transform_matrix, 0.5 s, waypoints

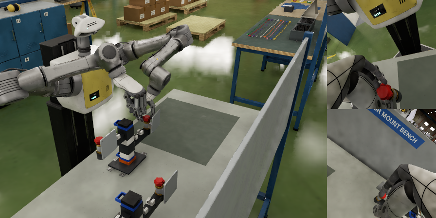R 564 -279 356, 0 0 -100, 100 0 0, 11, tips 15 32 134, 17 70 135, 7 47 80, -11 44 71. L 440 -26 158, 16 8 -98, 85 49 18, 32, tips 14 -24 134, 27 -73 136, 6 -72 135, -11 -44 68. Base. Camera 1157 -1096 940, -44 75 -50, 86 51 1
right matrix: -0.001 1.000 -0.004 0.564 1.000 0.001 0.000 -0.279 0.000 -0.004 -1.000 0.356; gripper: 0.011; thumb: 0.015 0.032 0.134; index: 0.017 0.070 0.135; middle: 0.007 0.047 0.080; ring: -0.011 0.044 0.071
left matrix: -0.497 0.853 0.159 0.440 0.868 0.491 0.079 -0.026 -0.011 0.178 -0.984 0.158; gripper: 0.032; thumb: 0.014 -0.024 0.134; index: 0.027 -0.073 0.136; middle: 0.006 -0.072 0.135; ring: -0.011 -0.044 0.068
base: 0.000 0.000 0.000

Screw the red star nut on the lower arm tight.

right matrix: -0.002 1.000 -0.004 0.564 1.000 0.002 0.001 -0.279 0.001 -0.004 -1.000 0.356; gripper: 0.010; thumb: 0.016 0.032 0.134; index: 0.017 0.069 0.135; middle: 0.007 0.046 0.080
left matrix: 0.554 0.819 0.150 0.439 0.833 -0.546 -0.095 -0.025 0.004 0.177 -0.984 0.157; gripper: 0.017; thumb: 0.016 -0.052 0.126; index: 0.023 -0.056 0.131; middle: 0.006 -0.057 0.130; ring: -0.011 -0.045 0.062
